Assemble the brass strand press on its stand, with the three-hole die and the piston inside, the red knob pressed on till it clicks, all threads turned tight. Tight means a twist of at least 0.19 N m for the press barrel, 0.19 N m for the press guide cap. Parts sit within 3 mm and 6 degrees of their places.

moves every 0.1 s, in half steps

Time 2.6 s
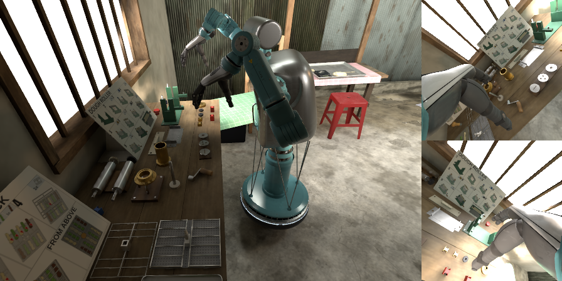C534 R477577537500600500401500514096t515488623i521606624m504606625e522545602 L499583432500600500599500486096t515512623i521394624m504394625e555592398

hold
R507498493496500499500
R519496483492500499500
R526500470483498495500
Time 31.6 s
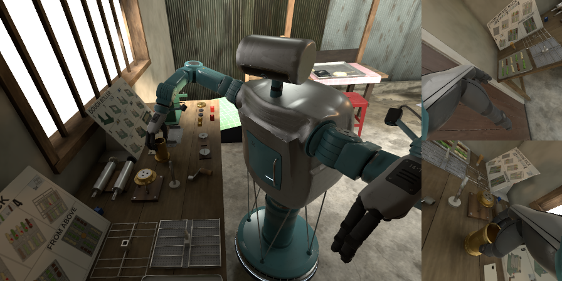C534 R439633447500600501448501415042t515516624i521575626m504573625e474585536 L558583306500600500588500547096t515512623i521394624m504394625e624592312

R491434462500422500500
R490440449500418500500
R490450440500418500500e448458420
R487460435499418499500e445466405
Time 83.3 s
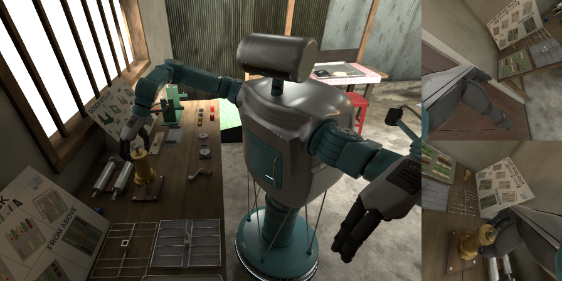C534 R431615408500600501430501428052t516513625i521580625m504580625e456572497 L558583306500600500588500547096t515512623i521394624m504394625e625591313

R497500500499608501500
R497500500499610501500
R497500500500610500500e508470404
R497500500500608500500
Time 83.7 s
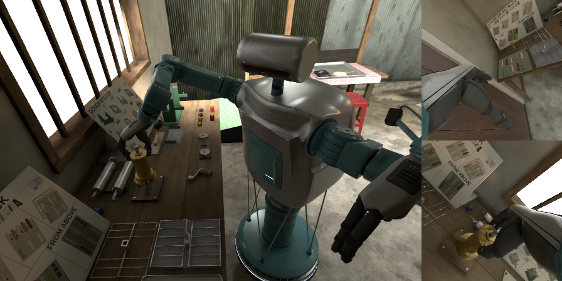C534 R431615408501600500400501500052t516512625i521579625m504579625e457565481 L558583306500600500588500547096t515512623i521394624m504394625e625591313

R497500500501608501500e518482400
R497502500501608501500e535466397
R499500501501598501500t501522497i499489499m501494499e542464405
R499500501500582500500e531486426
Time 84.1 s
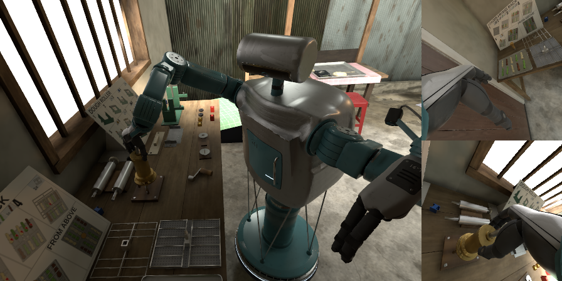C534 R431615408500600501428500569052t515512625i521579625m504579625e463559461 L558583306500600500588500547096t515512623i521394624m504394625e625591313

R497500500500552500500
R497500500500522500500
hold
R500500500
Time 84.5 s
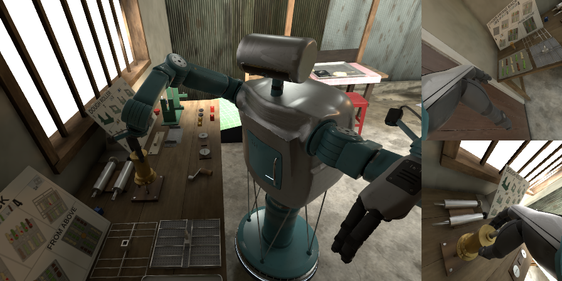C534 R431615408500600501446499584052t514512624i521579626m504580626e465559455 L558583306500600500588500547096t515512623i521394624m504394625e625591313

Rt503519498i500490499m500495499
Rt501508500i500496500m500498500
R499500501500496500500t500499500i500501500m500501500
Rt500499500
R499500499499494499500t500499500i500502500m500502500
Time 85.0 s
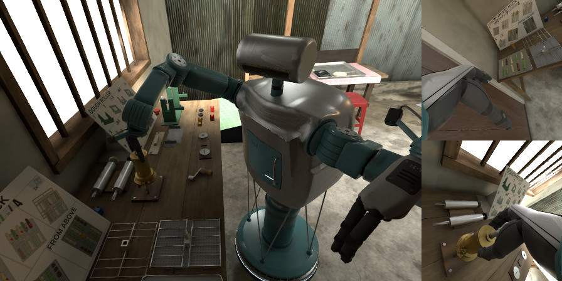C534 R431615408500600501445499583056t514509625i521580626m504581626e465559455 L558583306500600500588500547096t515512623i521394624m504394625e625591313

R499502499499478499500t500499500i500503500m500503500
R500502500500454500500t500497500i500505500m500505500
R501500501500426500500t501496500i500506500m500506500e492478561
R503500500499406499500
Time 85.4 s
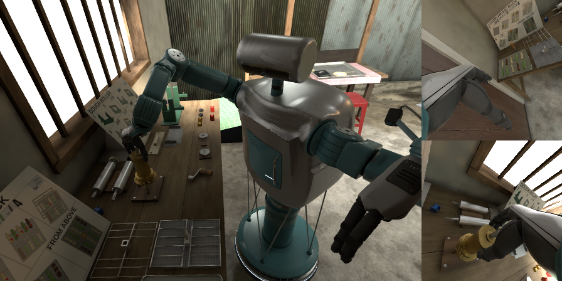C534 R431615408500600501416500554065t514506625i521586626m504586626e463557463 L558583306500600500588500547096t515512623i521394624m504394625e625591313

R503498500499396499500t501499500
R501500499499394499500e487504599
R501500499500394500500t501501500
R503500500500394500500
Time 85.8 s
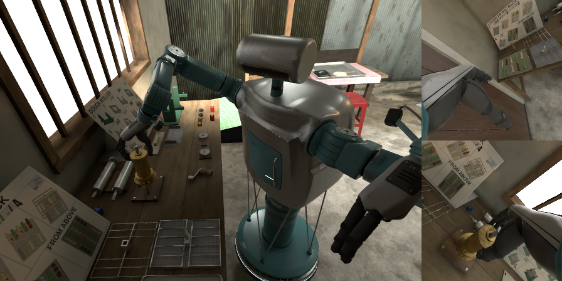C534 R431615407500600501402500480067t515506625i521587626m504588626e460557483 L558583306500600500588500547096t515512623i521394624m504394625e625591313

R501500501499394499500t500501500e488540592
R500500503499394499500
R499500501499398499500
R499502501499402499500
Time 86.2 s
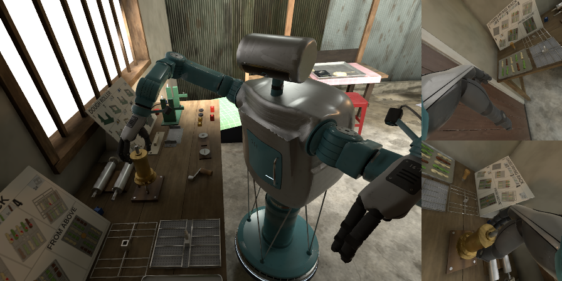C534 R432615408499600501443500418066t515506625i521587626m504588626e458566499 L558583306500600500588500547096t515512623i521394624m504394625e625591313

R497500500500404497500
R499500501500402497500e476570487
R499500501499398499500
R499504501499394499500
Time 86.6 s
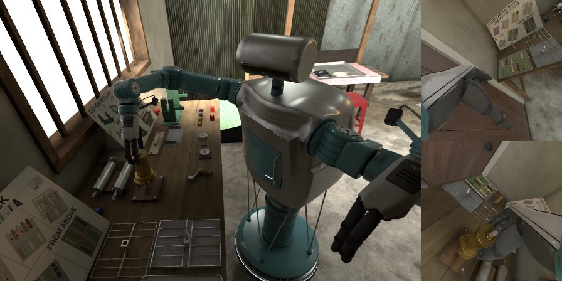C534 R431615408500600501503501400066t515506625i521587626m504588626e454579497 L558583306500600500588500547096t515512623i521394624m504394625e625591313

R500500500500398500500
R500502500500410500500
R500500500500434500500
R500500500500466500500
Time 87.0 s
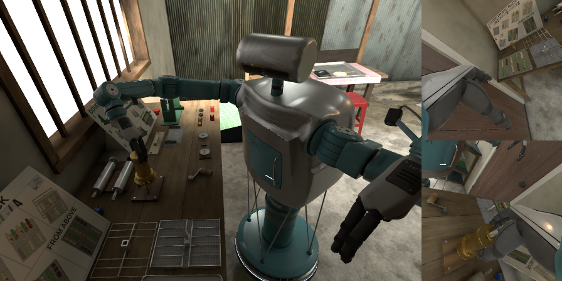C534 R431615408501600499564499423066t515506625i521587626m504588626e451584482 L558583306500600500588500547096t515512623i521394624m504394625e625591313

hold
hold
R501502499
hold
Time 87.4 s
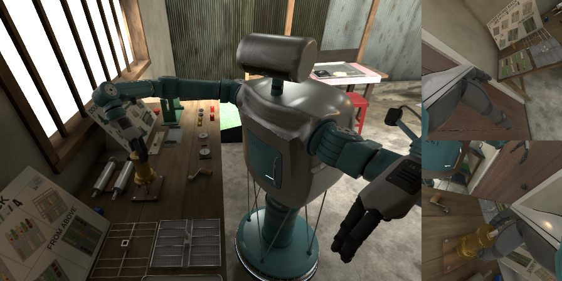C534 R431615408500600499565499424066t515506625i521587626m504588626e451584480 L558583306500600500588500547096t515512623i521394624m504394625e625591313

R500500500
Rt500504500i500497500m500495500
R500500500501502501500t500509500i500491500m500489500
Rt500511500i500490500m500488500
R500500500501504501500t500510500i500490500m500494500
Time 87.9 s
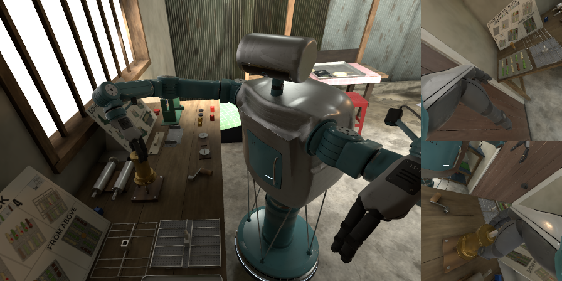C534 R431615408500600500565500424054t515512625i521582626m504580626e451584481 L558583306500600500588500547096t515512623i521394624m504394625e625591313

R499500501501514499500t501504500i500499500m500498499
R499500501500536500500t501512498i499495499m500496498e502492540
R499502501500562500500t502520497i499490498m500493498
R499500501500586500500t501518497
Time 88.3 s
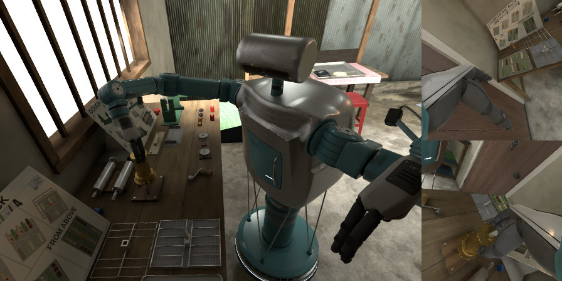C534 R431615408500600501543501410053t515513624i521582626m504581625e452582488 L558583306500600500588500547096t515512623i521394624m504394625e625591313

R500500500500600500500t501520497i500486498m500490498e515476574
R500500500499602501500
R500500500499600501500
R499500499499598501500e514458514
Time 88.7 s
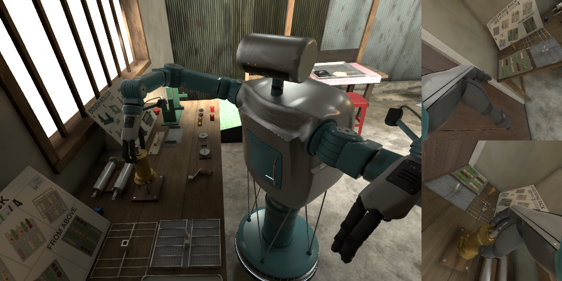C534 R431616408500600501473501404052t515514624i522581625m504580625e455577500 L558583306500600500588500547096t515512623i521394624m504394625e625591313

R499500499499598501500
R499500499499602501500
R499500499499606501500e507452446
R499500499499606501500
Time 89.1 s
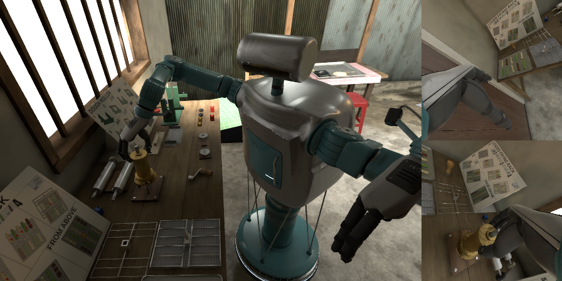C534 R431616408500600501415501447052t515513624i522581625m504580625e457567494 L558583306500600500588500547096t515512623i521394624m504394625e625591313

R496500498499606501500
R496500498500608500500e509472405
R497500500500608500500
R497500500501608501500e519484401
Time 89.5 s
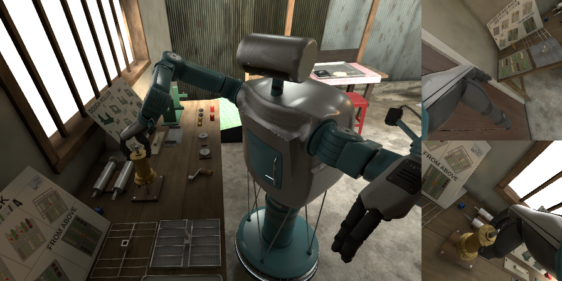C534 R431616408501600500402500522052t515512624i522579625m504579625e458561475 L558583306500600500588500547096t515512623i521394624m504394625e625591313

R497500500501606501500e528484402
R497500500501594501500e533482410
R497500500500578503500
R500498500499546501500
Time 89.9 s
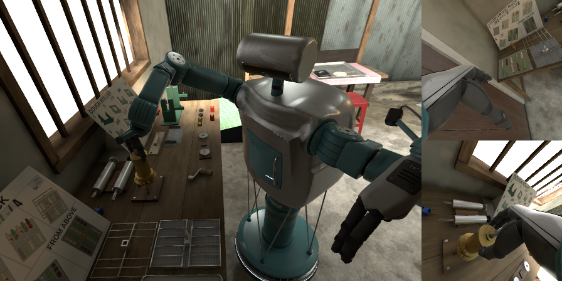C534 R431616408500600501438499578052t513512624i521579625m504579625e464559457 L558583306500600500588500547096t515512623i521394624m504394625e625591313

R500500500500518500500
hold
hold
R497500500499498499500t503517498i499492499m501494499
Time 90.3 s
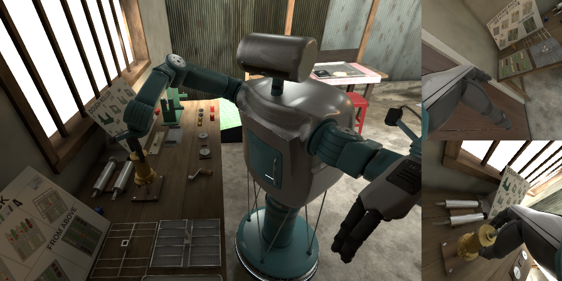C534 R431616408499600501444499583052t513512624i521579625m504579625e464560456 L558583306500600500588500547096t515512623i521394624m504394625e625591313

Rt501506500i500497500m500498500
R497498500500498500500t500499500i500501500m500501500
R499500499500492500500t500499500i500501500m500501500
R500500500500468500500t500499500i500502500m500502500e500486523
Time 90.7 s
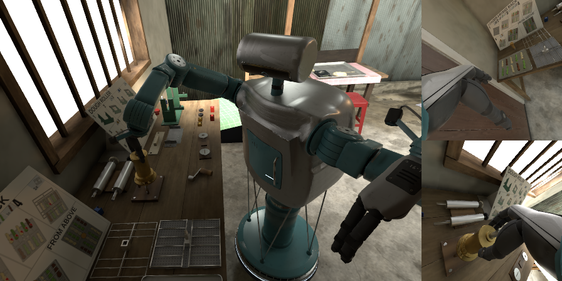C534 R431616408500600500442499582056t513509624i521580625m504580626e464560456 L558583306500600500588500547096t515512623i521394624m504394625e625591313

R500500500501442499500t500499500i500503500m500503500
R501500499501414499500t500495500i500506500m500507500
R501500499499392499500t501495500e485486594
R503500500499382499500t502497500
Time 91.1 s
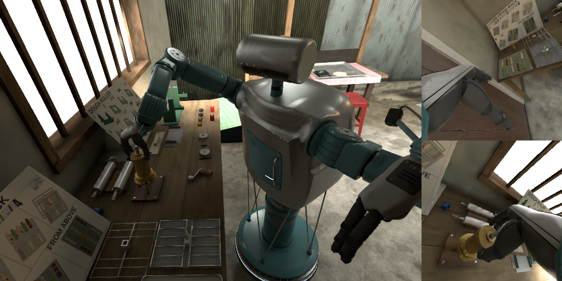C534 R431616407500600501407499536066t514505624i521586625m504586626e462556470 L558583306500600500588500547096t515512623i521394624m504394625e624591313

R503500500499380499500t501500500e485512614
R503502500500380497500t501502500
R501500501500380497500
R500502503499388499500e491546580
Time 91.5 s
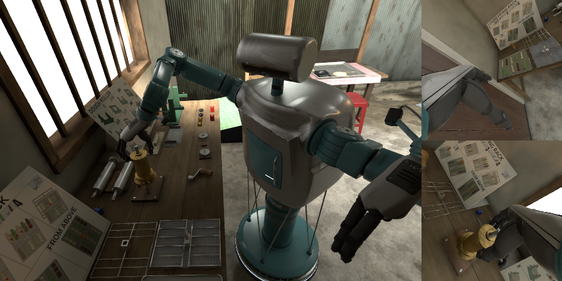C534 R431616408500600502413501451066t515506624i521587625m504587626e459562492 L558583306500600500588500547096t515512623i521394624m504394625e625591313

R499500501499398499500
R500498500499404499500
R500500500499404499500e480560514
R499500501499402499500e473584490
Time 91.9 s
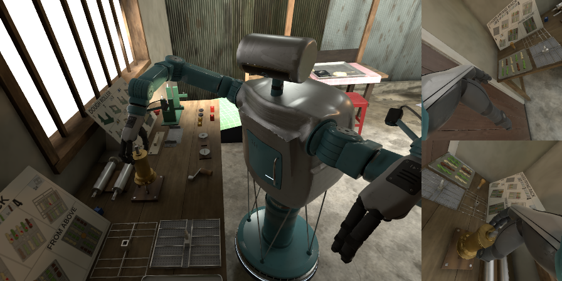C534 R432616408499600502460501409066t515506624i521587625m504587626e456572500 L558583306500600500588500547096t515512623i521394624m504394625e625591313

R497502503500396497500e471586461
R497504503500392497500
R500502500500396497500
R501500499500410500500
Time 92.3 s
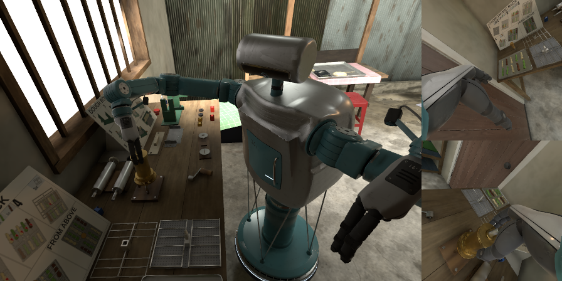C534 R431616408500600500542500409066t515506624i521587625m504587626e451585488 L558583306500600500588500547096t515512623i521394624m504394625e625591313

R501500499500444500500
R501500499
R501500501503496500500
hold
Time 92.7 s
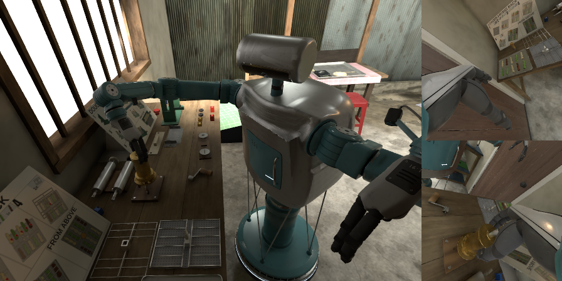C534 R431616408500600500563500422066t515506624i521587625m504587626e451585481 L558583306500600500588500547096t515512623i521394624m504394625e625591313

hold
hold
hold
R500500497500502500500t500505500i500495500m501495500
Rt500511500i500489500m501489500
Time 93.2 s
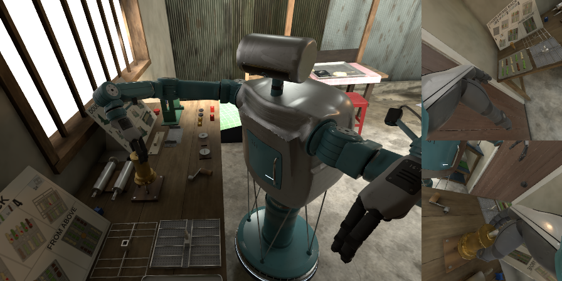C534 R431616408500600501563501422064t515507624i521586625m504586626e451585481 L558583306500600500588500547096t515512623i521394624m504394625e625591313

R500500500499502501500t500512500i500488500m500488500
R500500500499508501500t500501500i500499500m500501500
R499500501500530500500t501507500i500497500m500501499e502494534
R499500501500558500500t501515498i499492499m500498498
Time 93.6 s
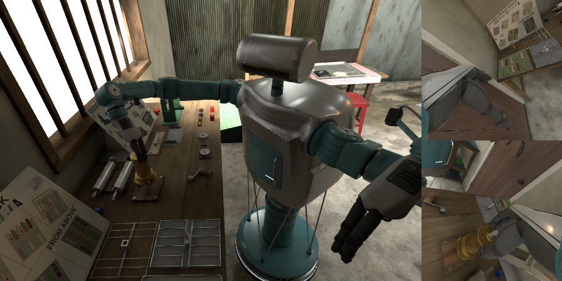C534 R431616408500600500555501416055t515512625i522582626m504582626e451585484 L558583306500600500588500547096t515512623i521394624m504394625e625591313

R500500500500584500500t502518498i499488499m500495499
R500500500500600500500t502520497i499485498m500492499
R501500499497604500500i499484498m500492499e517468561
R501500499497604500500
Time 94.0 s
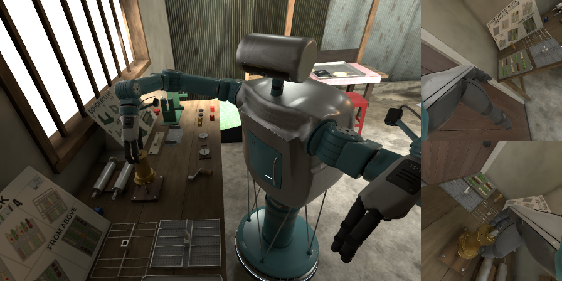C534 R431616408499600501500501400052t515514625i521581625m504580625e454581498 L558583306500600500588500547096t515512623i521394624m504394625e625591313

R501500499499602499500t502520497
R500500497499600499500
R500500497500602500500
R499500499500610500500e503456442
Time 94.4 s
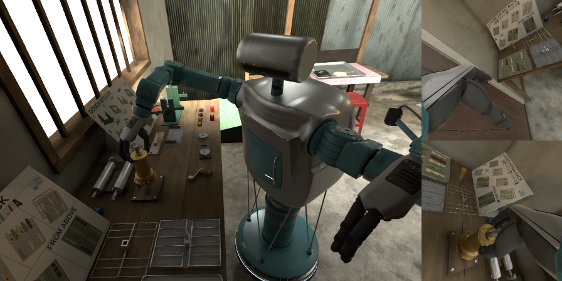C534 R431616408500600500426501433052t514513625i521580625m504580625e455573497 L558583306500600500588500547096t515512623i521394624m504394625e625591313

R497500497500618500500
R497500497501622501500
R497500497501618501500e509472391
R499500499501592501500
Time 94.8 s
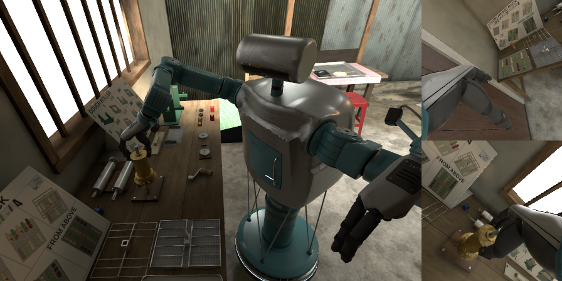C534 R431616407501600499401501512052t513512624i521579626m504579625e456566478 L558583306500600500588500547096t515512623i521394624m504394625e625591313

R499500499501564501500
R499500499503550500500t506522497i500487498m501495499e514486451
R499500499503548500500e522472451
R500500500501548499500e528464451
